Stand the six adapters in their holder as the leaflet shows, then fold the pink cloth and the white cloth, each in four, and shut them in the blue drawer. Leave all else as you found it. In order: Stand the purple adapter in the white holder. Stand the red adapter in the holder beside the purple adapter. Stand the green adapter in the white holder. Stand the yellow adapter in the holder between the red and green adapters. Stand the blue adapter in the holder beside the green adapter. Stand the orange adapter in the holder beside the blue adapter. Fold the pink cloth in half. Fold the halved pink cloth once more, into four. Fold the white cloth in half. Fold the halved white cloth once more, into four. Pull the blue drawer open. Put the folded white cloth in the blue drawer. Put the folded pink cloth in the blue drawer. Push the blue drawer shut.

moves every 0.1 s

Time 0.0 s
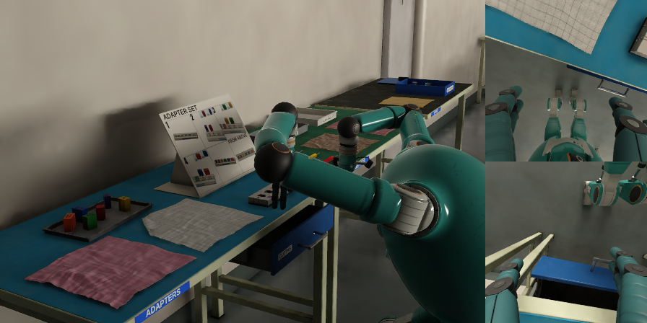C516 R584666747500600500472500404126t500425646i512574647m488574647e645610790 L528639673499600499528501596126t500575645i512426647m488426647e516594601

hold
R500498500 L500498500
R500494500e500498501 L500493500e499501502
R500488500e500494501 L501487500e498499502
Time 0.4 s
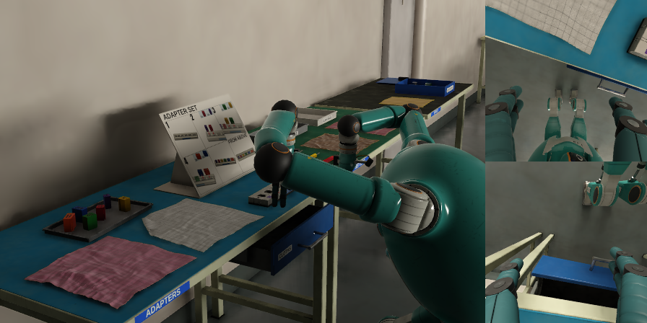C516 R584664747500600500472500404126t500425646i512574647m488574647e645609790 L528637673499600499528501596126t500575645i512426647m488426647e516594601

R500482500e499490501 L501482500e499494503
R500477500e499487501 L500478500e501489503
R500478500500500501500e499486500 L500478500500500501500e501488502
R500479500e500484500 L500479500e501486502
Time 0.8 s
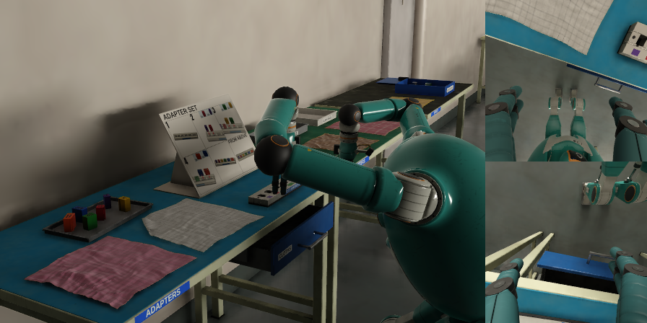C516 R584654747499600500472500404126t500425646i512574647m488574647e645604790 L528627673498600500528501596126t500575645i512426647m488426647e516590602

R500478500e500480500 L500478500e502483501
R500478500e500478499 L500478500e502482501
R500477500e500477499 L500477500e503482501
R499477500e500478499 L500477500e503481500
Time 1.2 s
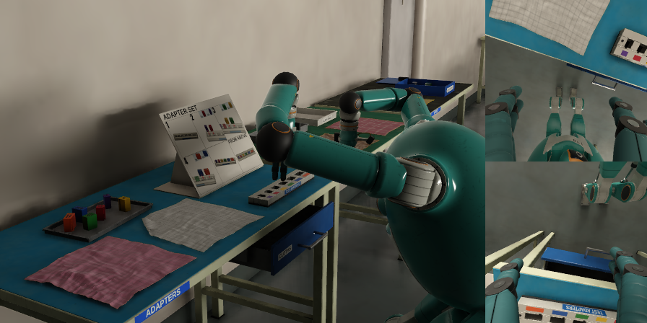C516 R584644747499600500472500404126t500425646i512574647m488574647e645595790 L528617673498600500528501596126t500575645i512426647m488426647e517582603

R500480500e500480499 L500479500e503483500
R500482500e500481499 L500481500e502484500
R500480500e501479499 L500481500e503482500
R500479500e501478499 L500480500e503481500
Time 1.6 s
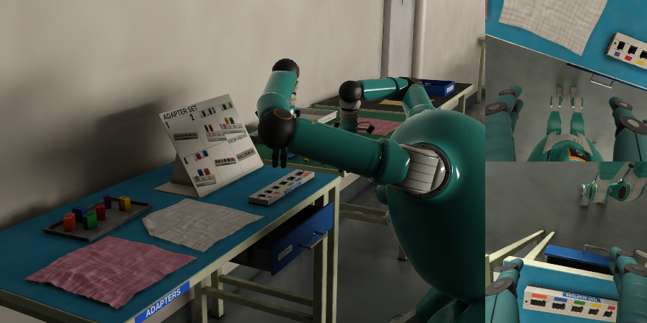C516 R584636747499600500472500404126t500425646i512574647m488574647e645586790 L528608673498600500528501596126t500575645i512426647m488426647e519574603

R500478499e501475499 L500478500e504480500
R500478500e502473498 L500478500e504479499
R500479500e503472498 L500479499e505480499
R500480500e503471497 L500480500e505480499
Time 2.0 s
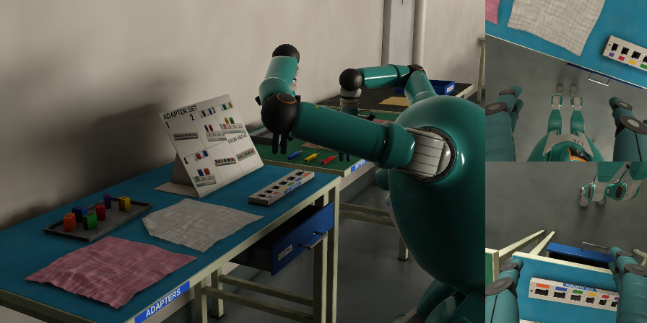C516 R584626747499600500471500404126t500425646i512574647m488574647e646575789 L528599673498600499528501596126t500575645i512426647m488426647e521565603

R500482499e503471497 L500482500e505482499
R500486500e503470496 L500487500e505485499
R500491500500500499500e502471496 L499493500e505489498
R500498500e500483498 L499500500500500499500e502498500
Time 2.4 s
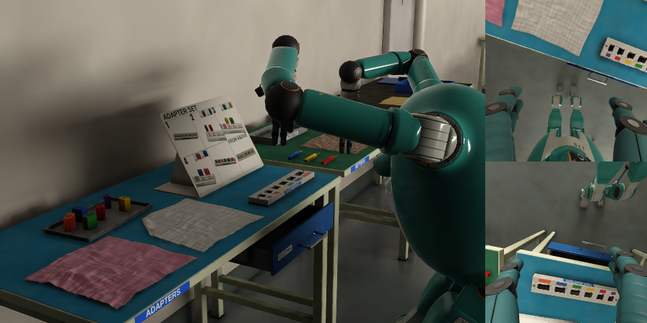C516 R584621747500600500471500404126t500425646i512574647m488574647e647562787 L528594673499600499528501596126t500575645i512426647m488426647e523559602

R500501500
hold
hold
L500498500
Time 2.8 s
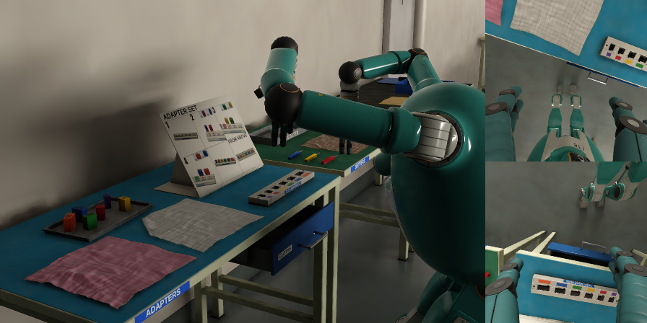C516 R584622747500600500471500404126t500425646i512574647m488574647e647561787 L528595673499600499528501596126t500575645i512426647m488426647e523560602

hold
hold
R499500500500499500500
R499500500500498499500
R500501501501497499500
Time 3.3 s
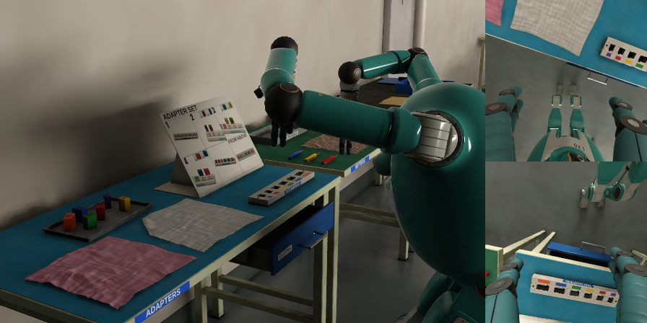C516 R583622747500600500473500404126t500425646i512574647m488574647e646560787 L528595673499600499528501596126t500575645i512426647m488426647e523560602

R500501501501497498500
R500501502501496498500
R499501503502495498500
R500501504503495497500
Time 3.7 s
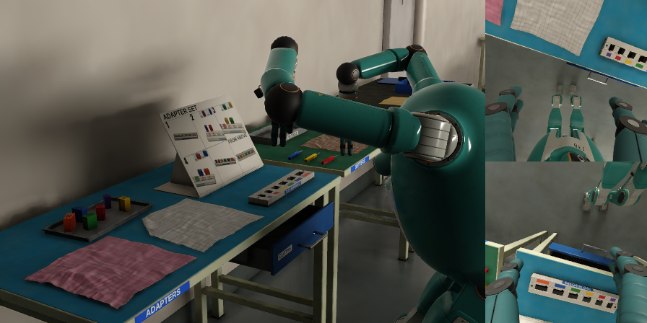C516 R583622748503600503479503402126t500425646i512574647m488574647e645557786 L528595673499600499528501596126t500575645i512426647m488426647e523560602

R500501506503496497500e496488496
R501501508502496497500e498487494
R502500510503496497500e501484494
R502498512503496497500e501484492
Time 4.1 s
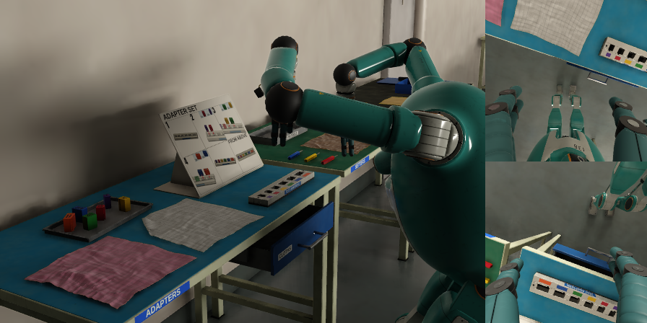C516 R584623752507599507485508401126t500425646i512574647m488574647e643551784 L528594673499600500528501596126t500575645i512426647m488426647e523559602

R503497514503497497500e504484492
R505496516503498498500e507482491
R507496518503498498500e509482490
R508494519503499498500e511484489
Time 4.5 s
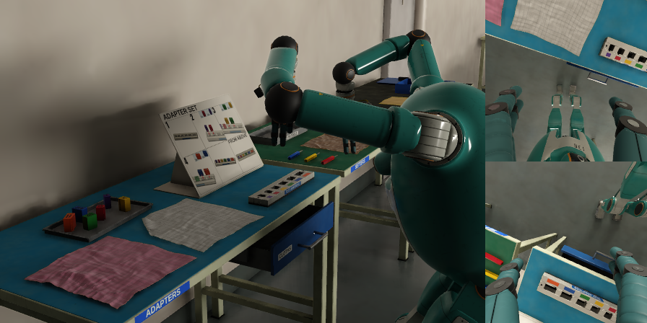C516 R586621759511599512490513401126t500425646i512574647m488574647e646544780 L528594673499600500528501596126t500575645i512426647m488426647e523559602

R509494520502501498500e513486489
R510493520502502499500e516487489
R512493520501502500500e519489489
R514493520500503501500e521491489
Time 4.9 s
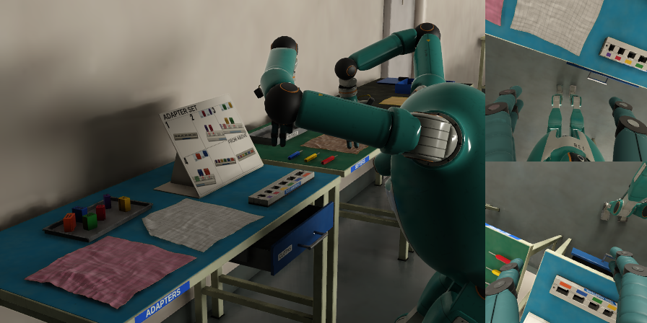C516 R591618768512598514488515402126t500425646i512574647m488574647e653539776 L528594673499600500528501596126t500575645i512426647m488426647e523560602

R514494519499504502500e522494490
R515495517499504502500e522497490
R515497515498503502500e522500490
R515498513497503503500e522502491
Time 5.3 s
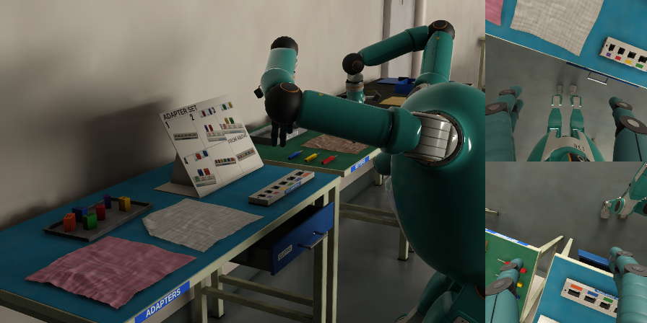C516 R597616775510599511482512402126t500425646i512574647m488574647e663537771 L528595673499600499528501596126t500575645i512426647m488426647e523560602

R514499511497504503500e522503492
R513500509497504503500e520504493
R512502508497503503500e518506493
R511501506497503504500e517506493
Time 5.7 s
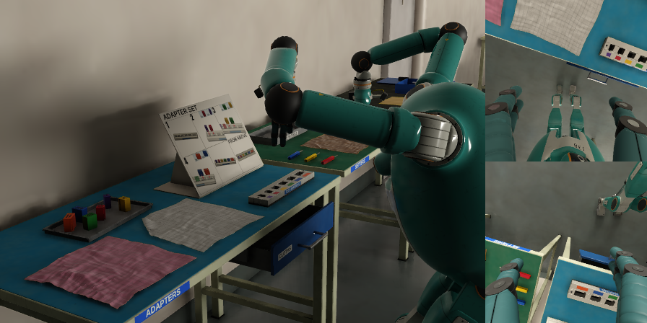C516 R603616779505600506476507403126t500425646i512574647m488574647e672539768 L528594673499600500528501596126t500575645i512426647m488426647e523560602

R510502504497502503500e515506495
R508502503497502502500e512506496
R505503502497502502500e508505497
R504502501e507504498
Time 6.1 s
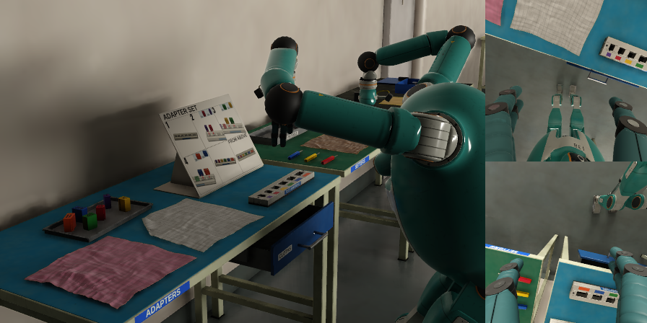C516 R607618781501600500473501404126t500425646i512574647m488574647e677541766 L528595673499600499528501596126t500575645i512426647m488426647e523560602

R503501501500500501500
hold
R500500500
hold
hold
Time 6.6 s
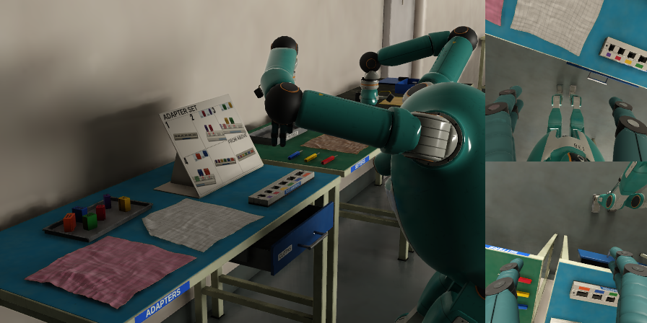C516 R607618781500600500473500404126t500425646i512574647m488574647e678542765 L528594673499600499528501596126t500575645i512426647m488426647e523559602

Rt500501500i500499500m500499500 L496501492t500498500i500502500m500502500e501494490
Rt500510500i500490500m500490500 L491502481t500490500i500510500m500510500e502490479
Rt500512500i500488500m500488500 L484503468t500488500i500512500m500512500e504488464
Rt500511499i500489499m500489499 L479505457t500489500i500511500m500511500e505494454
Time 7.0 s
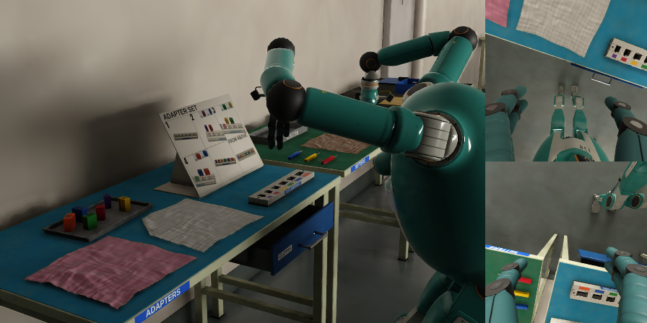C516 R608618781500600500473500404114t500434646i512565647m488565647e678542765 L524595665499600499528501596114t500566646i512435647m488435647e524556593

Rt500508499i500490499m500490499 L475506450t500492500i500511500m500511500e506502451
Rt500506500i500489500m500489500 L474506447t500494500i500511500m500511500e508507451
Rt500506500i500488500m500488500 L473506446t500495500i500504500m500504500e511508453
Rt500506500i500488500m500488500 L473507445t500494500i500504500m500504500e514508454
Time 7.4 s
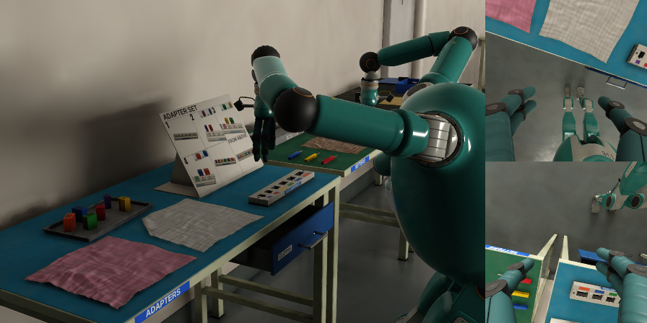C516 R607618781500600500473500404092t500443646i512552647m488552647e678542765 L513598643500600500528500596093t500557646i512447647m488447647e527558572

Rt500507500i500488500m500488500 L473506445t500499500i500501500m500501500e517504458
Rt500508500i500488500m500488500 L473508445t500495501i500509500m500509500
Rt500509500i500488500m500488500 L473505446t500498500i500502500m500502500
Rt500509500i500488500m500488500 L473507445t500496500i500503500m500503500
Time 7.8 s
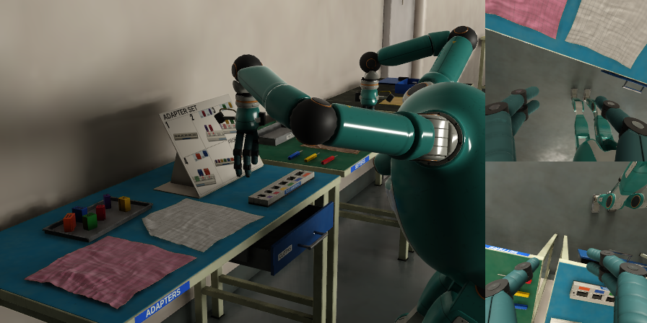C516 R607618781500600500473500404068t500452646i512537647m488537647e678542765 L501601619500600500528500596084t500553647i512452647m488452647e535561555

Rt500509500i500495500m500495500 L473507445t500486499i500509500m500509500
Rt500509500i500495500m500495500 L473506446t500499499i500498499m500498499
Rt500512500i500496500m500496500 L473506446t500503499
Rt500501500i500499500m500499500 L473507445i500494500m500494500
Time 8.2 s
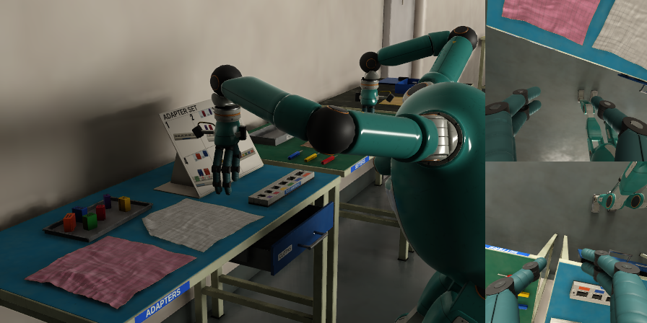C516 R607618781500600500473500404049t500464646i512530647m488530647e678542765 L489604596500600500528500596079t500549646i512452646m488452646e542562545

Rt500506499i500493499m500493499 L473507445
Rt500504500i500499500m500499500 L474507446e506501494
Rt500505500 L475506450e504499497
Rt500503500i500499500m500499500 L478505455
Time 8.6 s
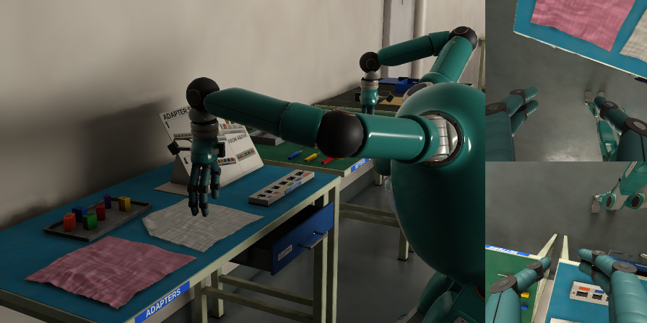C516 R607618781500600500473500404041t500469645i512527646m488527646e678542765 L478607573501600501528499596085t500552645i512449647m488449647e544563542

Rt500502500i500501500m500501500 L484503466499500501500
L490504478
L494501490
hold
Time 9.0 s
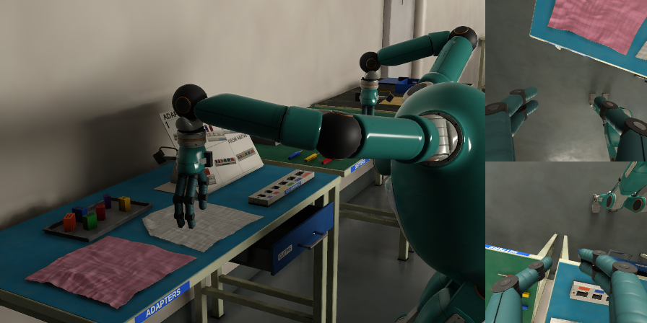C516 R607618781500600501473501404040t500471645i512528646m488528646e678542765 L473608562500600500528500596085t500552645i512449647m488449647e543564543

hold
hold
B502501497
B507504488
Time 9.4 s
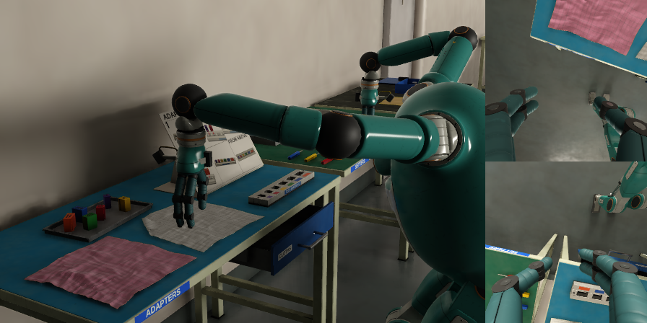C516 R608618781500600500473500404040t500471645i512528646m488528646e678542765 L472608562500600500528500596085t500552645i512449647m488449647e543564543

B516508476
L498502500 B525512463
B532516452
B538519442
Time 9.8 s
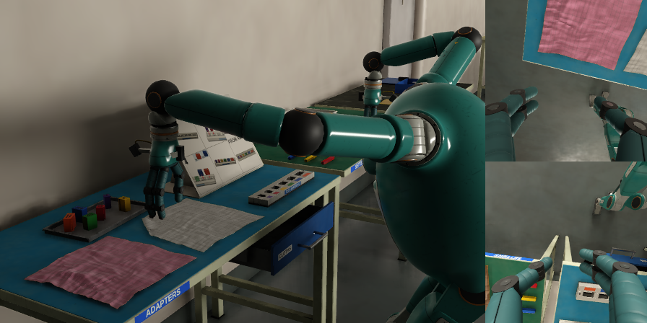C516 R611618781500600500463500407040t500471645i512528646m488528646e680542758 L454608578500600500538500593085t500552645i512449647m488449647e522564551

B543521434
B547522428
B550523426
B551524424
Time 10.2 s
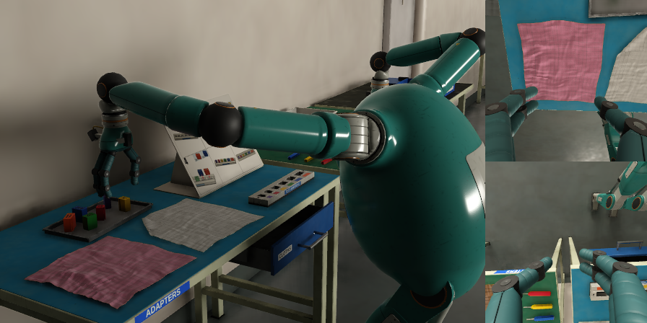C516 R617618780500600501444500417040t500471645i512528646m488528646e680542743 L421608615500600500557500582085t500552645i512449647m488449647e482564574

B550523425
B548522428
B544520433
B538518441
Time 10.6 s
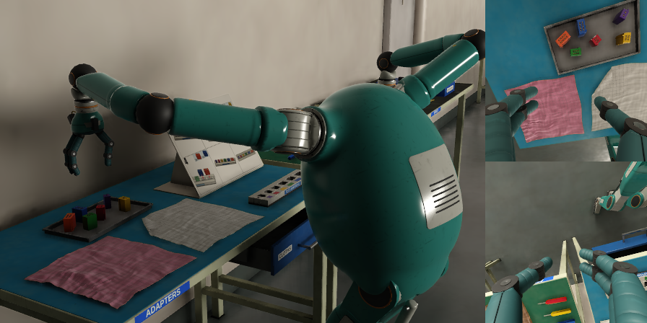C516 R623618779500600500427501431040t500471645i512528646m488528646e676542729 L395608660500600500573500568085t500552645i512449647m488449647e446564607

B533516450
B526513461
B517509473
B509505485
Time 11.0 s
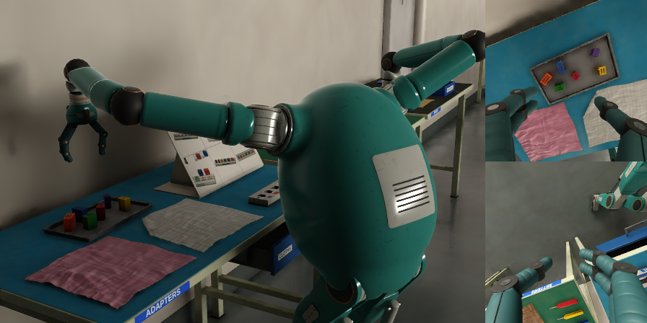C516 R626618777501600500419501441040t500471645i512528646m488528646e673542721 L385608688500600500581500559085t500552645i512449647m488449647e430564629

hold
hold
hold
hold
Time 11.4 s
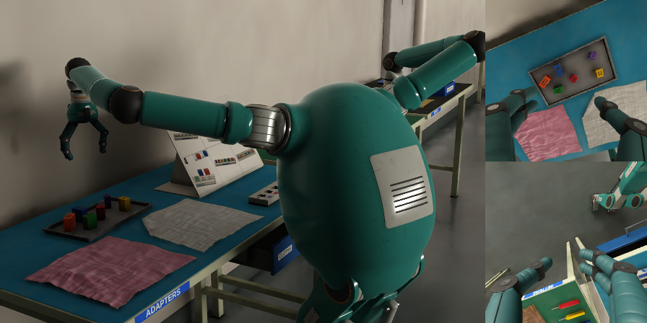C516 R627618777500600500419500441040t500471645i512528646m488528646e673542721 L386608689500600500581500558085t500552645i512449647m488449647e429564630

hold
hold
hold
L501506505500493500500t500493500i500504500m500504500
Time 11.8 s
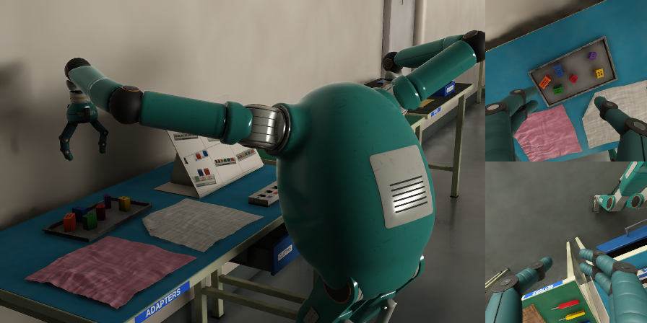C516 R627618777500600500419501441040t500471645i512528646m488528646e673542721 L385608689500600500581500558085t500552645i512449647m488449647e429564630

L503513511500485500500t500485500i500512500m500512500
L504522518500476500500t500487500
L505528523500468500500t500493500i500512500m500512500
L507533526500464500500t500495500i500512500m500512500
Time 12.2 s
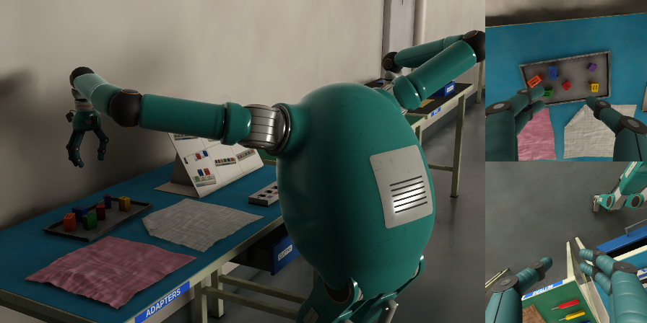C516 R627618777500600500419501441040t500471645i512528646m488528646e673542721 L387616696500600500557500582060t500538645i512461647m488461647e428567634

L507534527500462500500t500489500i500512500m500512500
L507534527500461500500t500489500i500511500m500511500
L507533527500461500500t500495500i500506500m500506500
L506533526501463500500t500495500i500504500m500504500
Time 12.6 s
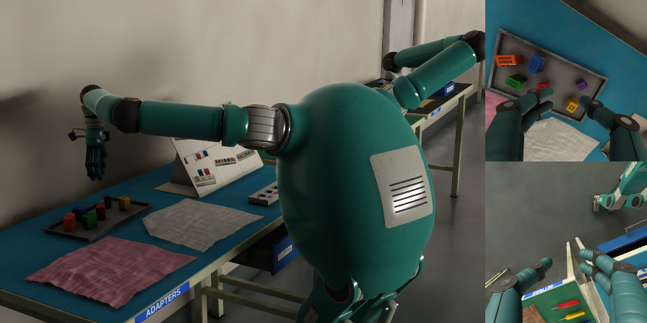C516 R627618777500600500419501441040t500471645i512528646m488528646e673542721 L390631708500600499503501600038t500529646i512474647m488474647e427574644

L506530524501466501500t500494499i500504499m500504499
L505524518500473500500t500497500i500501500m500501500
L503515512500482500500
L501507506500491500500
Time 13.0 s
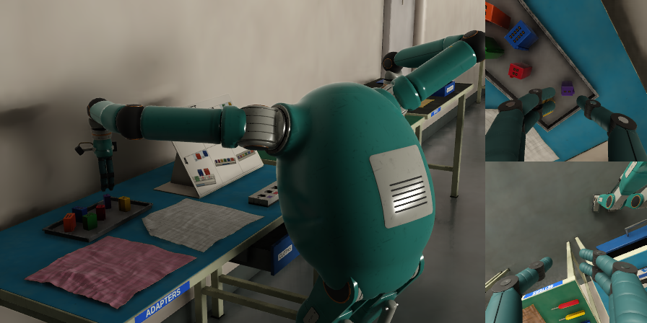C516 R627618777500600500419501441040t500471645i512528646m488528646e673542721 L392641716500600500464500593032t500525645i512476647m488476647e428579651

hold
L500500500
hold
hold
L499507499
